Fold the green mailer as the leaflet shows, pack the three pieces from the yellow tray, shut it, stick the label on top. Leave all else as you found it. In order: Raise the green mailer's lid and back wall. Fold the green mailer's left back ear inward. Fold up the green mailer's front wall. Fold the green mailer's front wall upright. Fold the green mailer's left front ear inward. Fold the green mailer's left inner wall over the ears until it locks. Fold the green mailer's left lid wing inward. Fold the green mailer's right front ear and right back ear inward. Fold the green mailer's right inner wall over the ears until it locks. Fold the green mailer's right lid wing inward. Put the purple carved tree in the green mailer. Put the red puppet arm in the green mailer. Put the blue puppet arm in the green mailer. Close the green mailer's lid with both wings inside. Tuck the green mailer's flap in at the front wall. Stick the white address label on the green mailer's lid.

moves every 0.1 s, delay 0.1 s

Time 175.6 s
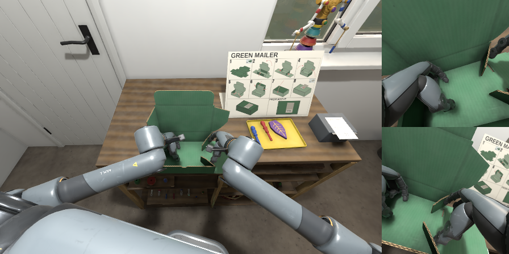C552 R517641335469595504516501599055t516498624i528596625m506544575r487540567e592610245 L486651337533593481513476404029t517486624i526423624m506456575r487460567e396602274 E515552

R487502504
hold
R500502504t501498500
hold
Ri500501499
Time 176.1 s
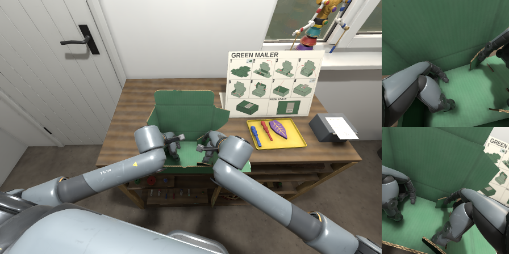C552 R514641336469595504515501599057t518496623i528596625m506544575r487540567e590611247 L486651337533593481512476404029t517486624i526423624m506456575r487460567e396602274 E515552

hold
R500503504t500499500
R500504505
Rt499499500i500502500
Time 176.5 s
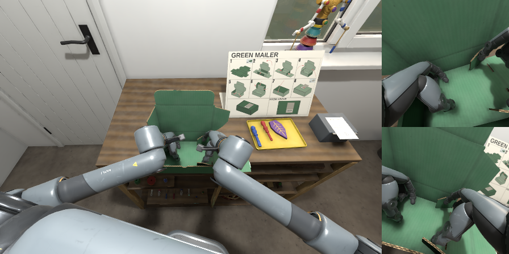C552 R514641336469595504515501599057t518496623i528596625m506544575r487540567e590611247 L486651337533593481512476404029t517486624i526423624m506456575r487460567e396602274 E515552

hold
hold
hold
R512502504t499497500i500503500
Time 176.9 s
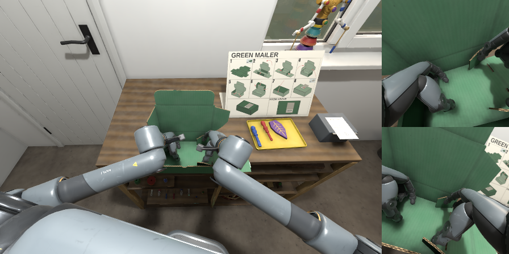C552 R514641336469595504515501599057t517496624i528596625m506544575r487540567e590611247 L486651337533593481512476404029t517486624i526423624m506456575r487460567e396602274 E515552

R525502504
R535502502500499501500i500503500
R540502501501500502500
R535501498505502506500t500501500i500499500
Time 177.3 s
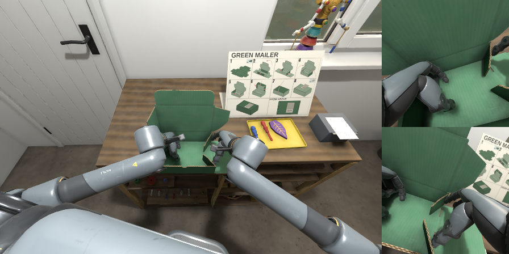C552 R528641336467594505515500599062t516493624i528600625m506544575r487540567e598607240 L486651337533593481512476404029t517486624i526423624m506456575r487460567e396602274 E515552

R527500495509503511500
R523501493511504513500i500498500
R522501493512505513500e503497453
R522501493512505513500
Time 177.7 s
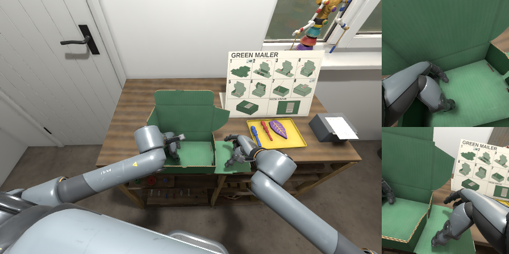C552 R538640332452585522522487597060t517494624i528598625m506544575r487540567e602605220 L486651337533593481512476404029t517486624i526423624m506456575r487460567e396602274 E515552

R521502493512505513500
R521503491513506512500
R522505489514507510500
R521507485514508506500
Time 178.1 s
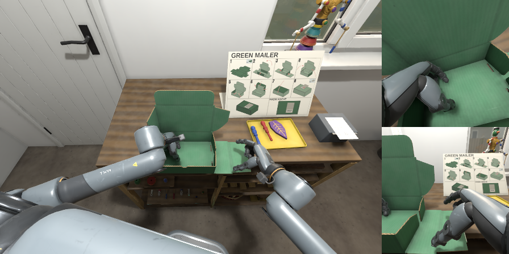C552 R547639327441569543533472590060t517494624i528598625m506544575r487540567e593607200 L486651337533593481512476404029t517486624i526423624m506456575r487460567e396602274 E515552

R520509482515509502500
R519510481515510500500
R519513482515511499500
R515519487514511498500
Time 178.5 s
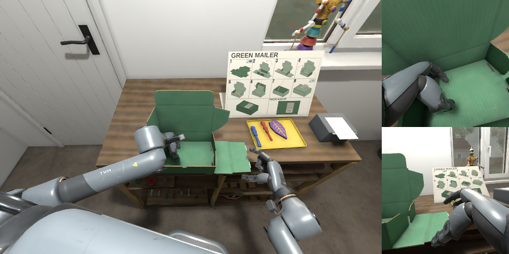C552 R556642319449555565545453576060t517494624i528598625m506544575r487540567e567611183 L486651337533593481512476404029t517486624i526423624m506456575r487460567e397602274 E515552

R510524492512511497500
R506523496510509497500
R504519499507506498500
R502512502504503499500
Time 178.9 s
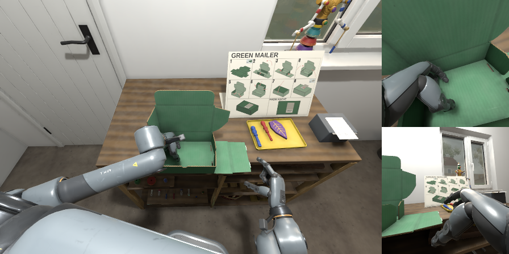C552 R560650315461546580552439560060t517494624i528598625m506544575r487540567e546613184 L486651337533593481512476404029t517486624i526423624m506456575r487460567e397602274 E515552

hold
hold
R500501503
R500501505
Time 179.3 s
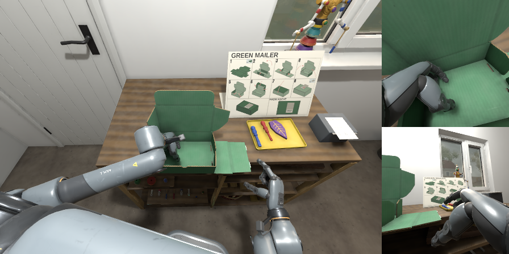C552 R560651315461545581552438559060t517494624i528598625m506544575r487540567e545614185 L486651337533593481512476404029t517486624i526423624m506456575r487460567e396602274 E515552

R501502514499501500500
R501501524
R501501529
R501501530
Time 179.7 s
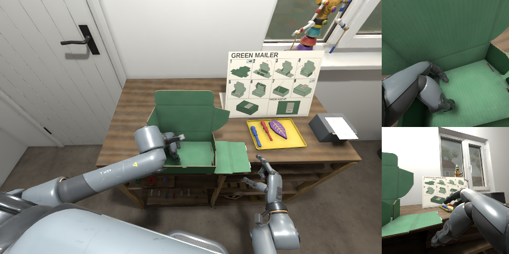C552 R561650323462545581553438559060t517494624i528598625m506544575r487540567e546617191 L486651337533593481512476404029t517486624i526423624m506456575r487460567e397602274 E515552

R501499529498500501500
R501495526496499503500
R500490520493496507500
R498485515490493510500t501501500 Li502475499
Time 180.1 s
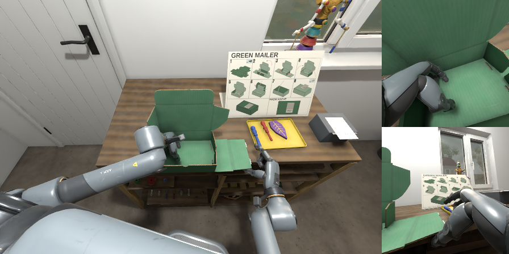C552 R561648332457547577554445564060t516494623i528598625m506544575r487540567e552620197 L486651337533593482512476404031t517486624i527420624m506456575r487460567e397602274 E515552

R497483512488492511500 Li502476499
R496485512488492511500 Li502478499
R495488512488491510500
R494492511488490508500t501502501 Li502480498
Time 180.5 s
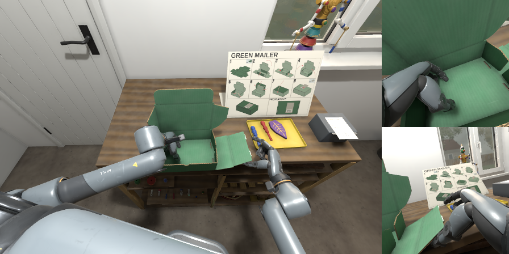C552 R558641336439550562552466578061t516493623i528598625m506544575r487540567e577616199 L486651338533593482512477403032t517486624i527419625m506456575r487460567e396602274 E515552

R494495510488489507500t502503501
R493497510488488507500 L498520499i502481498
R492497509488487507500 Li502482499
R492498508488488507500
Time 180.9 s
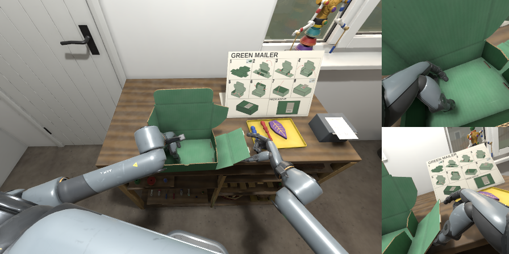C552 R553638337424551540539486591059t517495624i528598625m506544575r487540567e603603211 L486651338533593482512477403032t517486624i527419625m506456575r487460567e396602274 E515552

R492498508488488506500 Li501483500
R492498508488488506500
R493498507489489506500
R495499506491491505500t501500500 Li501483499
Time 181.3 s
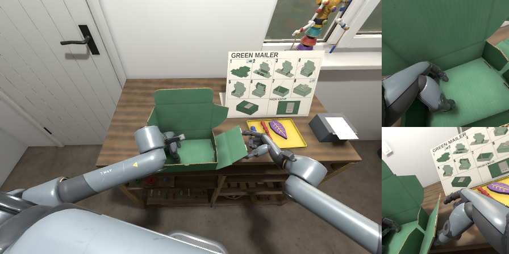C552 R549637338414548517522505597058t517496624i528598625m506544575r487540567e619583230 L486651338533593482512477403031t517486624i527420625m506456575r487460567e396602274 E515552

R498500504495495502500 Li501483499
R499500503t501499500 Li501484500
R499501502499499500500
R499501503t501498500
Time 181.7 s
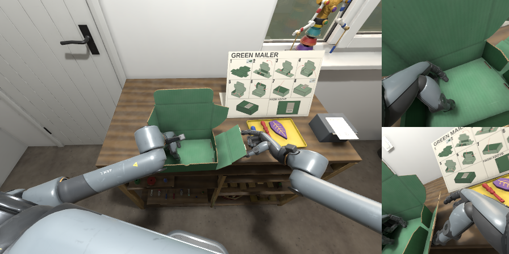C552 R549637338412547511518509598058t517496624i528598625m506544575r487540567e621576236 L486651338533593482512477403031t517486624i527420625m506456575r487460567e396602274 E515552

hold
R499502503499501500500t501501499i500497500 Li501485500
R498500503495505502500t500507499i499491500
R497497504491509504500t500511500i499488500
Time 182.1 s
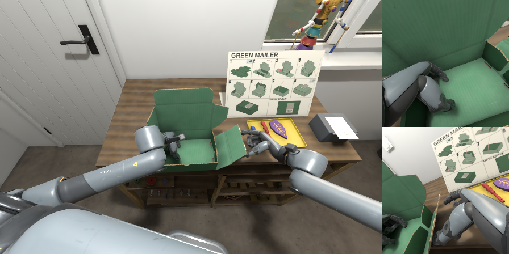C552 R549637338412546513520512597054t516497623i528593625m506544575r487540567e621577234 L486651338533593482512477403031t517486624i526421625m506456575r487460567e396602274 E515552

R495496506489511504500t501512500i499488500 Li501485499
R494496507488513505500t501513500i499488500e495515491
R494495507488513505500t501504500i500497500m500500499e494514493
R494494507488513505500t502517499i499484498m500500497r500500498 Li501486500
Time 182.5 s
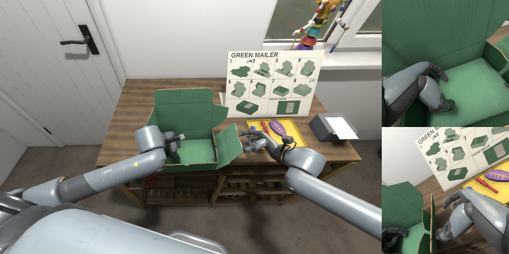C552 R547634340412542521535530589034t516511623i527580625m506544575r487540567e619582231 L486651338533593482512477403031t517486624i527420624m506456575r487460567e396602274 E515552

R493494507487514505500t503531494i498470492r500500497
R491494506487513505500t504542487i496461485m500500497r500500497 Li501487501
R484494504488513506500t500489501i501512502m500500502r500500502
R477496502490513508500t498471505i502526507
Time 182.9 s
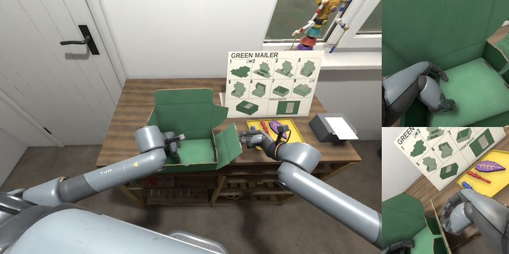C552 R542630342413539531548549573000t517539619i524553619m506544572r487540564e615590230 L486651338533593482512477403031t517486624i526421624m506456575r487460567e396602274 E515552

R470498499492514508500t499469505 Li501487501
R466500497494515507500t500479501e470538496
R467504495498516505500 Li501487501
R471509494502517502500
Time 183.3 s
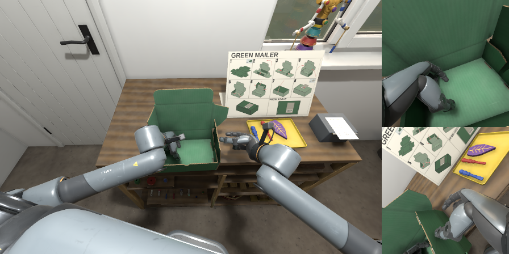C552 R530629340418533547557560556036t517507623i526577625m506544575r487540567e602605227 L486651338533593482512477403031t517486624i526421625m506456575r487460567e397602274 E515552

R479517492503517498500t500498500
R486523491502515496500t499500500e453528474 Li501487501
R493526492500511499500t498503500e459519473
R497526495500506502500t497506500e468512475 Li501488501
